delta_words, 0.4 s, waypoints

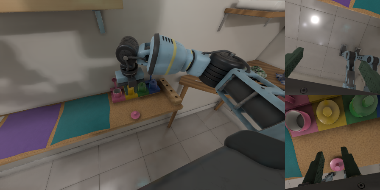R -57 331 346, -5 99 10, 95 1 32, 34. L -401 202 -10, 0 100 0, 94 0 35, 110. Base. Head -20 46. Camera 441, 0 72 70, 100 0 0

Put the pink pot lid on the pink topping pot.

R right 17 down 31 near 63 tipaway 0 B500500500 E502499
